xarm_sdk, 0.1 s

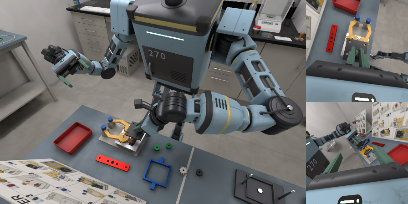R 408 -270 224, 22 97 -12, 90 -25 -36, 94. L 449 47 115, 9 -62 -78, -99 -13 -1, 13. Base. Camera 750 277 618, -63 -34 -70, -48 88 1
right.set_servo_cartesian([407.8, -269.7, 223.5, -108.6, -67.4, 4.5])
right.set_gripper_position(728)
left.set_servo_cartesian([448.7, 47.5, 115.3, -179.3, -38.9, -83.2])
left.set_gripper_position(99)
base.move(0.0, 0.0, 0.0)

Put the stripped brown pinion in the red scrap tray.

right.set_servo_cartesian([420.9, -226.1, 208.2, -129.3, -67.8, 28.2])
right.set_gripper_position(686)
left.set_servo_cartesian([444.6, 100.3, 124.3, -179.5, -39.2, -77.7])
left.set_gripper_position(0)
base.move(-0.2, 0.3, 0.0)
